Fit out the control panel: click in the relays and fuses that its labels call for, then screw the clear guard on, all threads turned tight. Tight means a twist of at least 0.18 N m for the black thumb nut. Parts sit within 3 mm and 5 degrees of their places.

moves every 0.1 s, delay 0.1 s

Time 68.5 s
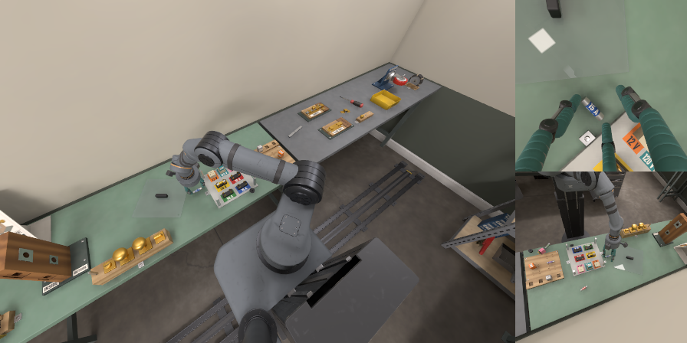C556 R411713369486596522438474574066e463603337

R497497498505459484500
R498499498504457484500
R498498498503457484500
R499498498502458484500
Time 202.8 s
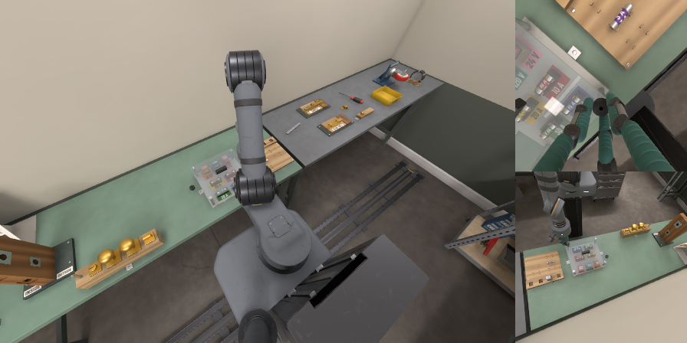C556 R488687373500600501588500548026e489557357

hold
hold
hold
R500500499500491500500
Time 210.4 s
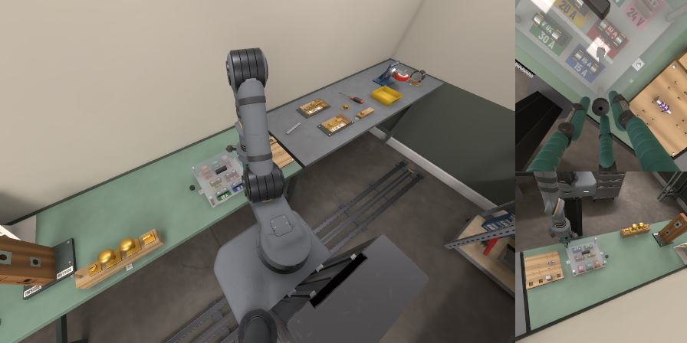C556 R488688373501600501443500582037e490557358

R500500500500444500500
R500500500499445500500
R501500500499445500500
R500500500500444500500
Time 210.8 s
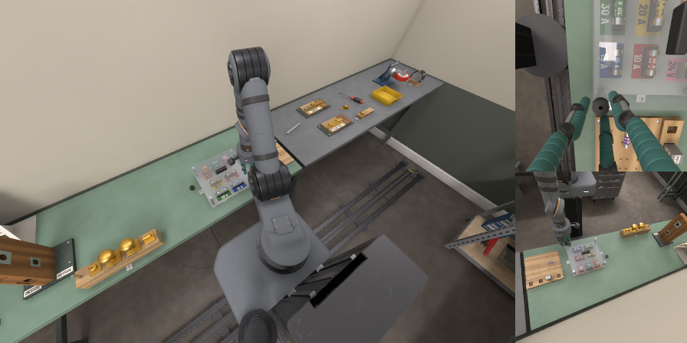C556 R488687373501600501401501512037e491556358

R500500500500444500500
R500500499499444500500
R500501500499444500500
R500501500500444500500
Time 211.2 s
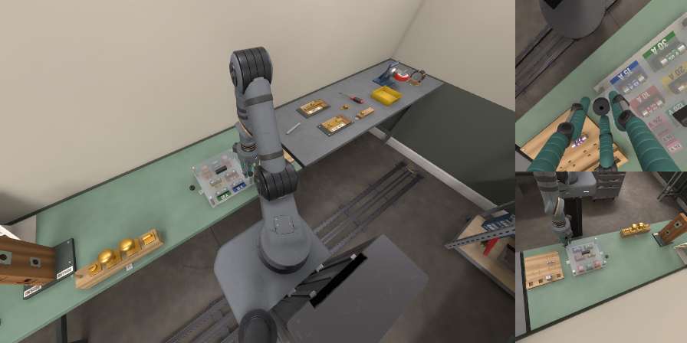C556 R488687373500600501426501432037e493556358

R500500500500444500500
R500500500500444500500
R500500500499444500500
R501500500499445499486
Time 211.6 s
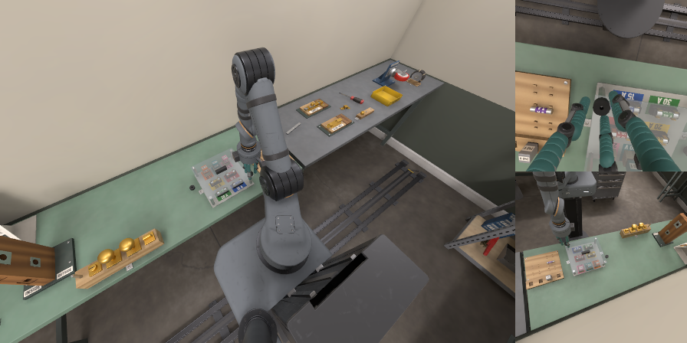C556 R488688373500600501503501400037e494557358

R500500500500463500500
R500500499500485500500
R500500500
hold
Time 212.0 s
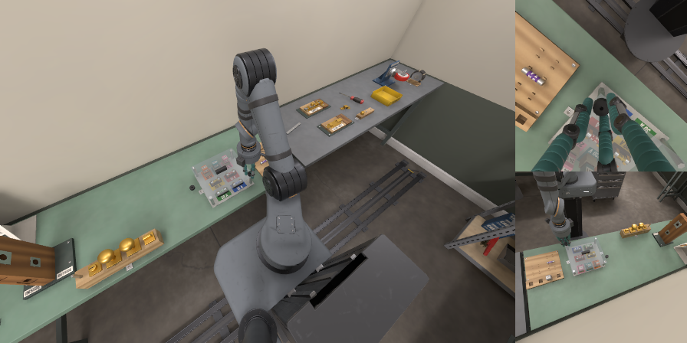C556 R488688373500600501546500411027e495557357

hold
R501500500500502500500
R501500500500520500500
R501500500500542500500
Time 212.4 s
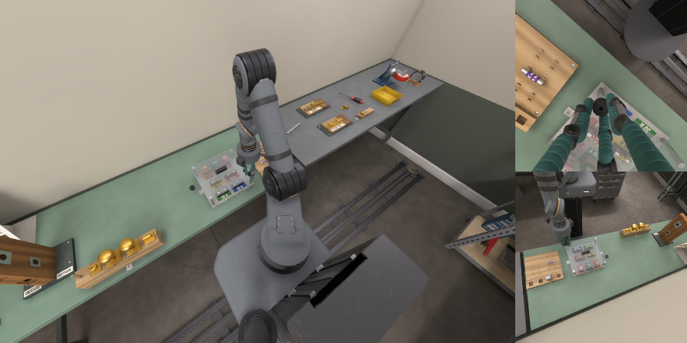C556 R488688373500600501542500409026e495557357

R501500501501554500500
R501500501501556500500
R501500501500556501500
R501500501500556501500
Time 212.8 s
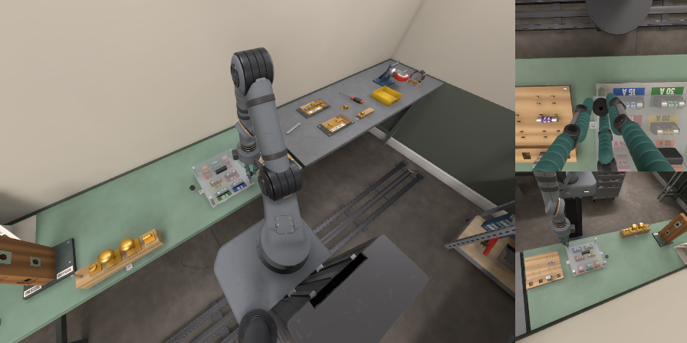C556 R488688373501600501464501407026e494557358

R501500501501556500500
R500500501501556500500
R500500501500556500500
R500500501500556500500
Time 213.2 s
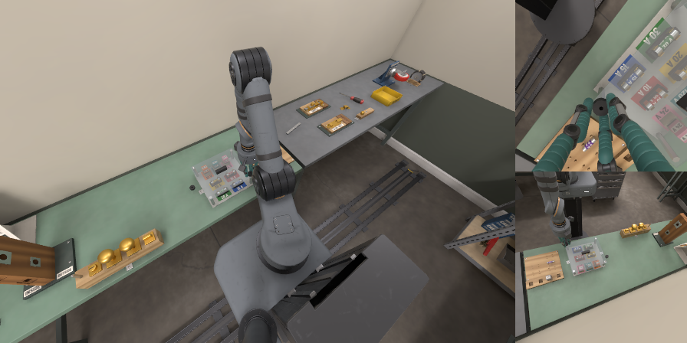C556 R488688373500600501406501466026e493557359

R500500501501556500500
R500500501501555500500
R500500501501555500500
R500500501500556501500
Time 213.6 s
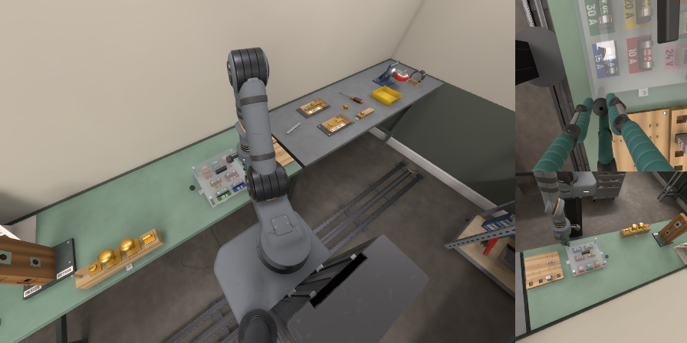C556 R488688373501600501412500548026e491557359

R500500501500556501500e502500501
R500500501501556500500
R500500501501556500500
R500500501500555500500
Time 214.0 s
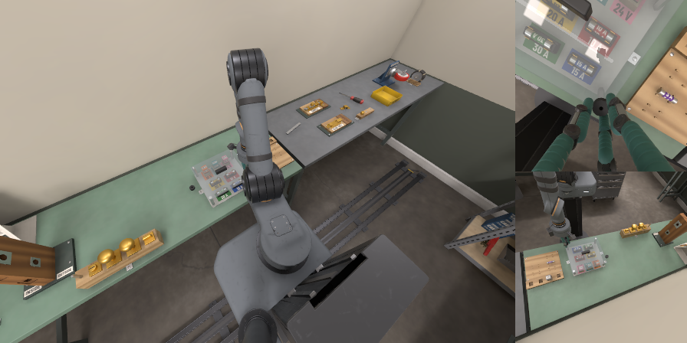C556 R488688373500600501478499598026e490557358

R500500501500545500500
R500500501501534500500
R500500501501528500500
R500500501500526500500
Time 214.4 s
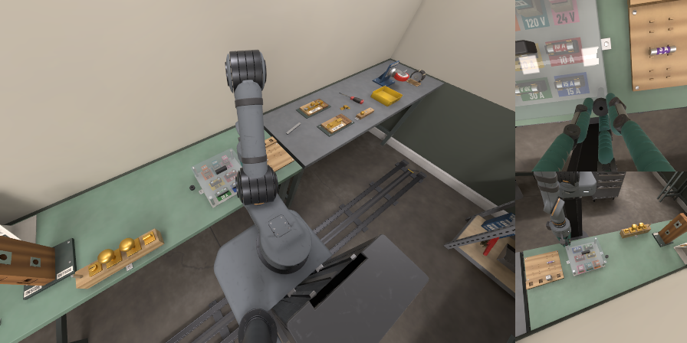C556 R488688373500600501540499592026e490557357

R500500501500526500500
R500500501500526500500
R500500501500518500500
hold
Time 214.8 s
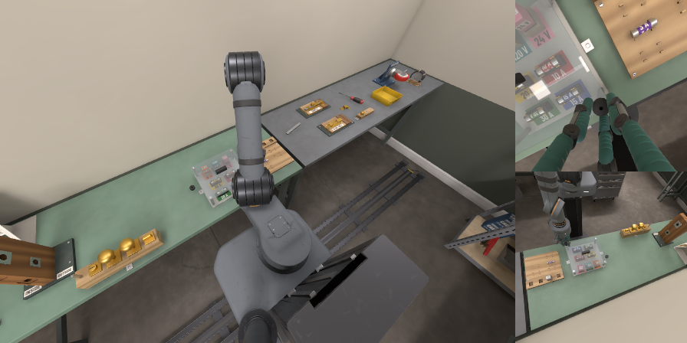C556 R488688373500600500571500571027e489557356

hold
R500500501501508500490
R500500501501515500500
R500500501500511500500
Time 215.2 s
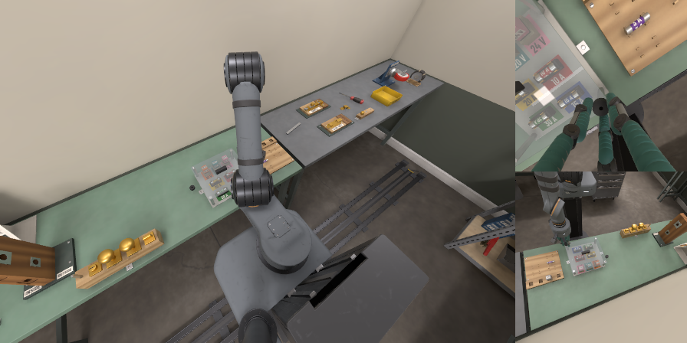C556 R488688373500600501577499563027e489557356

R500500501500505500500
hold
hold
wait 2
R500500501500501500513
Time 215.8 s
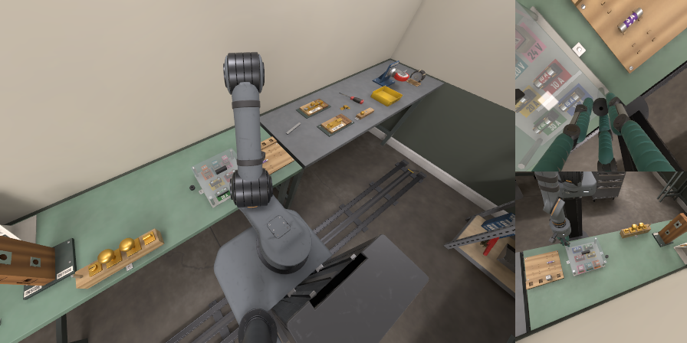C556 R488688373500600501581499558027e489557356

hold
hold
hold
hold
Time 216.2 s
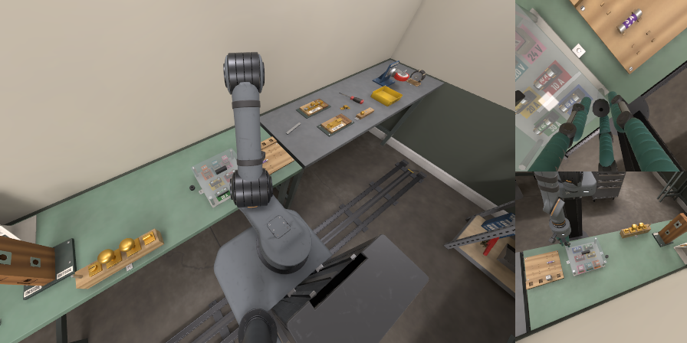C556 R488688373500600501582499558038e489557356

hold
hold
hold
R498487499500498500500
R494475499500493500500e496483474
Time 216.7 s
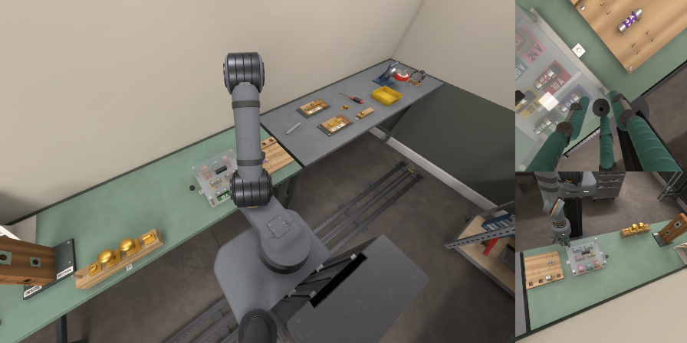C556 R488687373500600501582499558040e489557355

R481473497500479500500
R466478496500464500500
R459486496500457500500
R459492496499456500500
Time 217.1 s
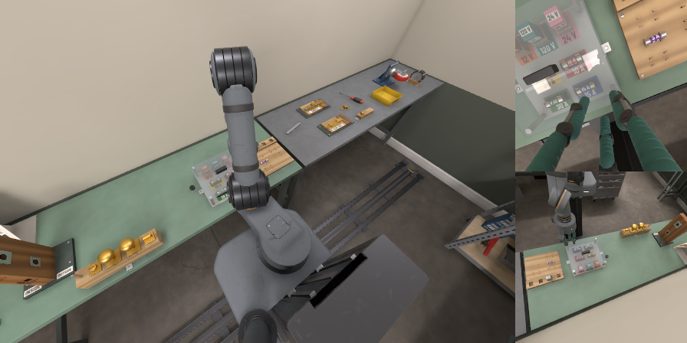C556 R477676372500600501554499584040e484551345

R459496496499455500500
R459498495500455500500
R459499495500456501500
R459499496500456501500
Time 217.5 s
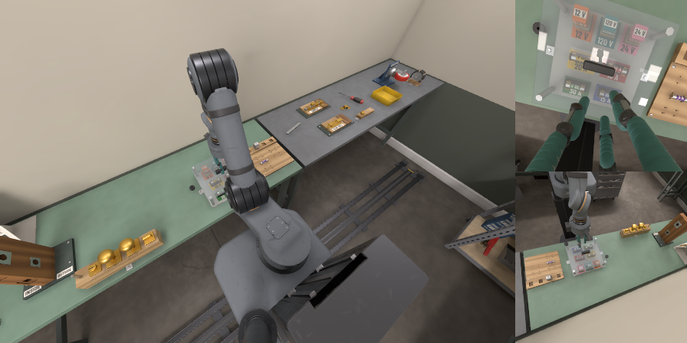C556 R459674370501600501488499599040e473551341

R460500496500456501500
R460501495500456501500
R459501496500456501500
R459502496500456500500
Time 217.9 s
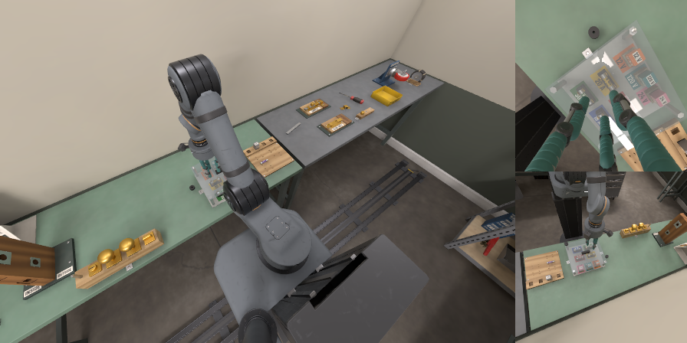C556 R441675368500600501428500570040e464553339

R459505496499455500500
R459508496499455501500
R460515496500456501500
R462522496500458501500
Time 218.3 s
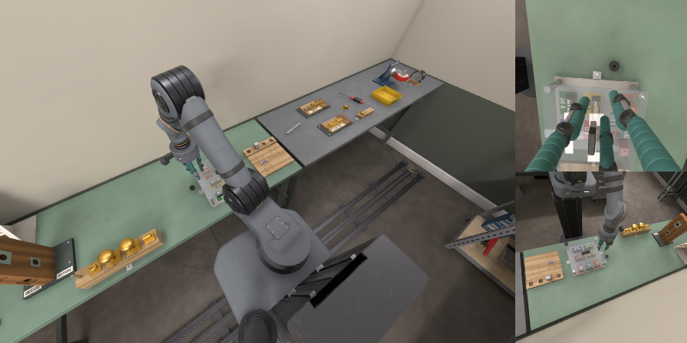C556 R423677366501600500400501509040e453559339

R467530496500465501500
R475536498500473501500
R486534499500485501500
R495528500500495502500
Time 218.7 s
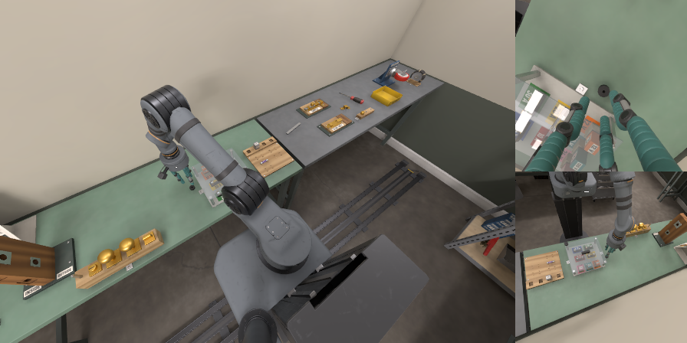C556 R410691364501600500408501461040e441571341

R500515500
R501504501
hold
R500500500
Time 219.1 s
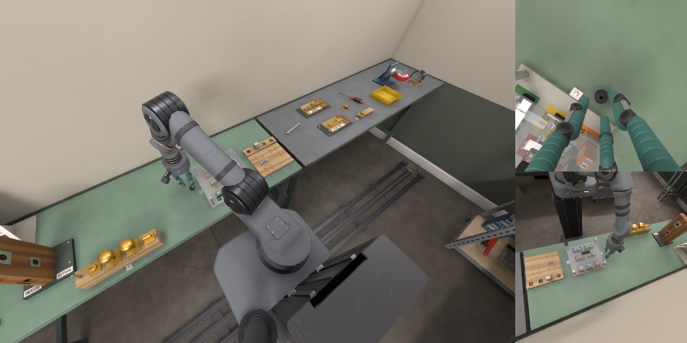C556 R409697364500600500409500459040e438576343

R500502500
R500511501
R500520502
R500522501
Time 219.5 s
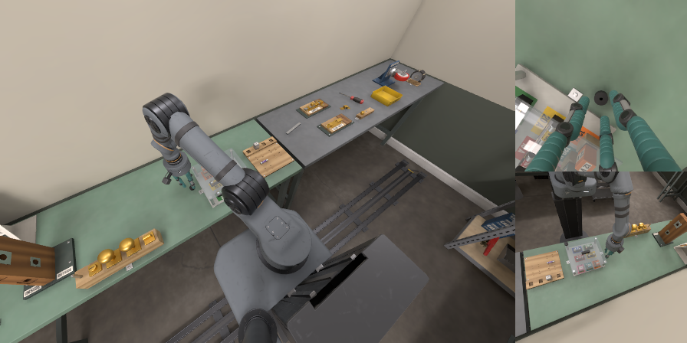C556 R410700365500600500409500459040e437577343

R500519500
R500514500
R500510500
R500506500
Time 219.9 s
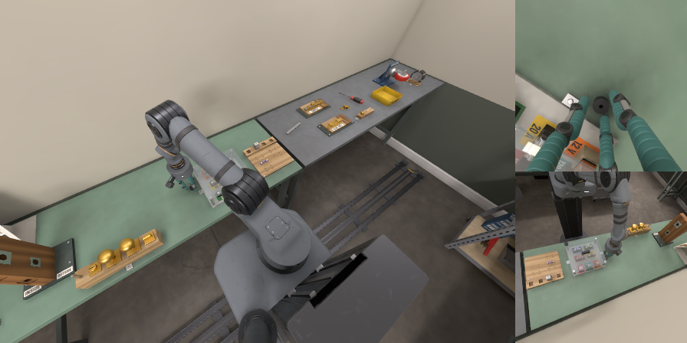C556 R410708365500600500409500460040e435584345

hold
R500500500
R500500500501500500460
hold
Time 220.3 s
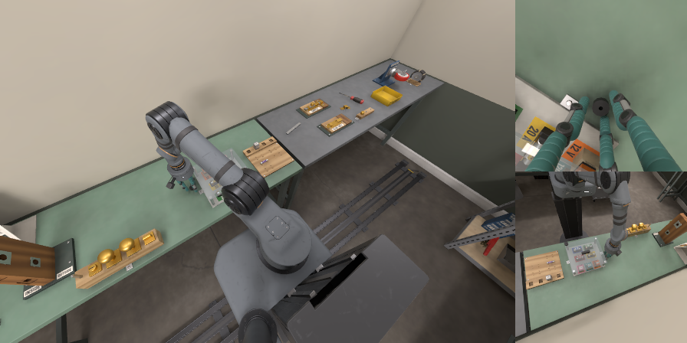C556 R410709365499600500409500460040e435585345

R500500500
hold
hold
hold
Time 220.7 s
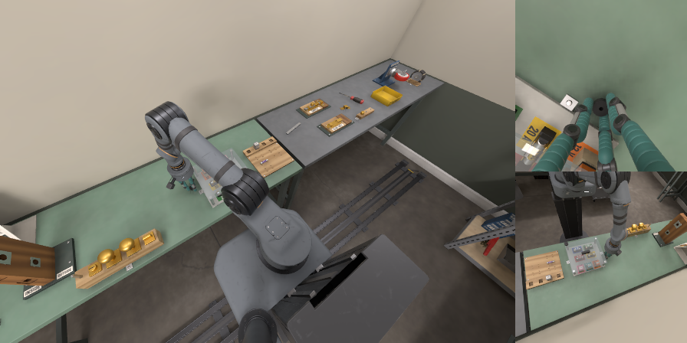C556 R410709365500600501409500459026e434585345

hold
hold
R500497500
R500495500
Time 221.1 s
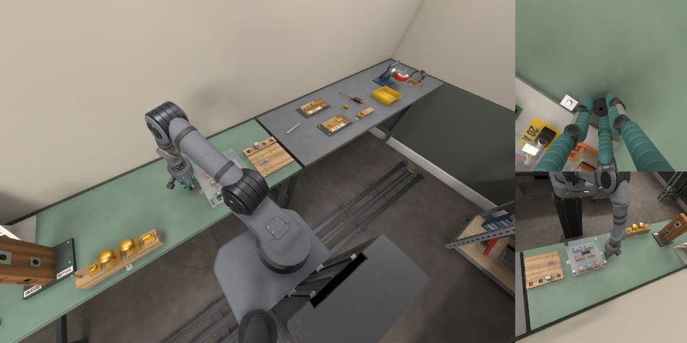C556 R410709365500600501409500460026e434585345

R500493500
R500492500
R500494500
hold
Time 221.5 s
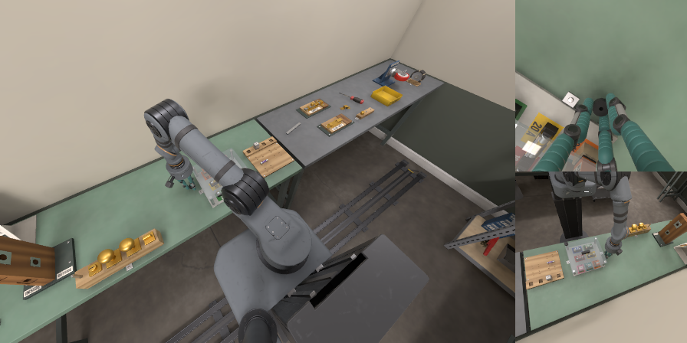C556 R409705365499600501409500459026e435583345

hold
hold
R500487500
R500472500500499500500
R501463501499496500500
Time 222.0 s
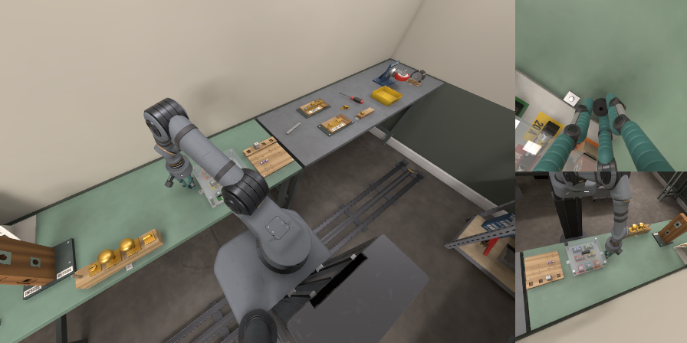C556 R410703365499600501409500459026e436580344

R502461505499490499500
R503467513499476499500
R503475521499463500500
R504482525499457500500
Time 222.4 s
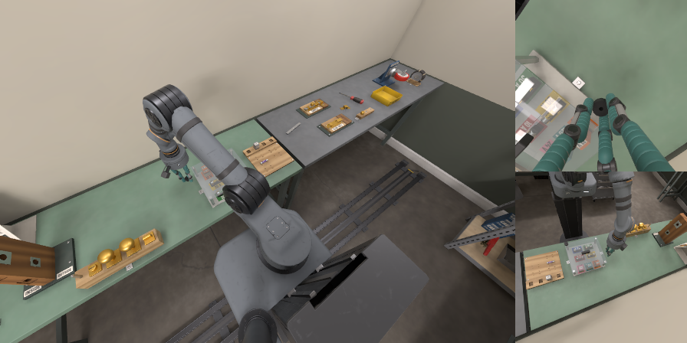C556 R410687368500600501418500443026e442571342

R504487525500456500500
R503491525500456500500
R503494523500457500500
R503504519500467500500
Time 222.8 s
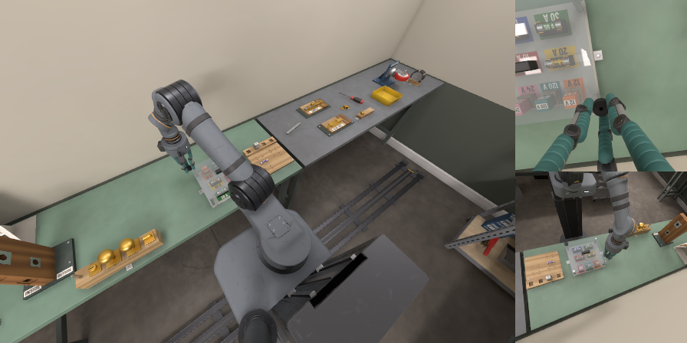C556 R412681378500600500471500404026e447571348

R502512512500478500500
R501510506501488500500
hold
hold
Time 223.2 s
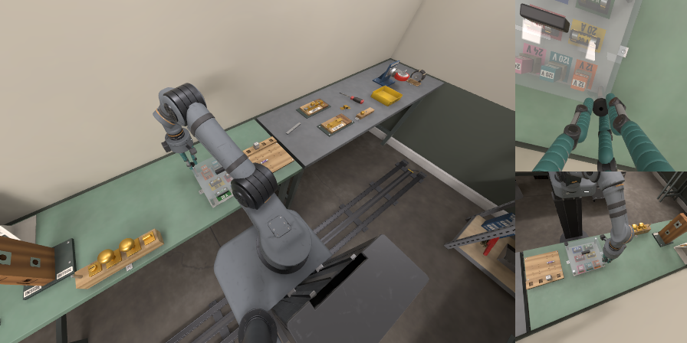C556 R413683384500600500507500400026e448576351

hold
hold
R499502500500501501500
R499504500
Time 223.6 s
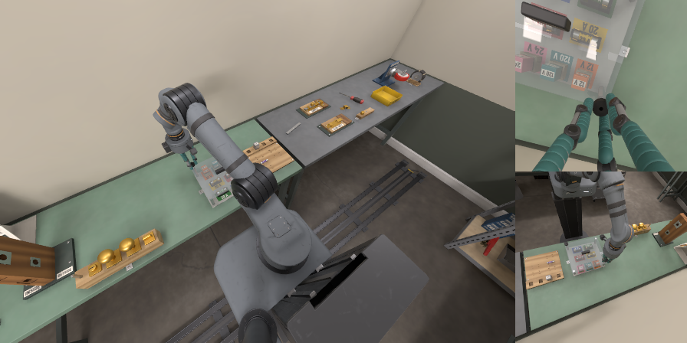C556 R413683384500600500507500400026e448575351

R500505500
R500505500
R500505500
R500506500
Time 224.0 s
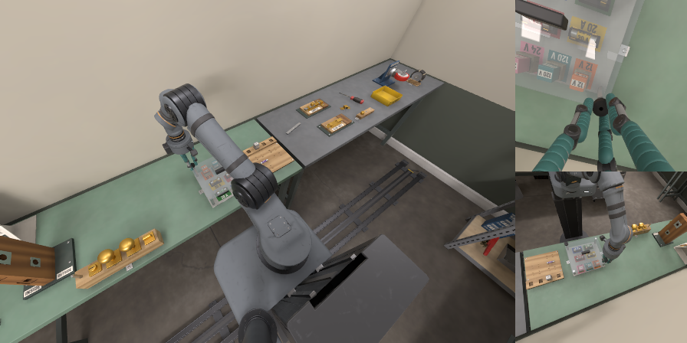C556 R413685384499600500507500400026e448576352

R500506500
R500505500
hold
R499501501
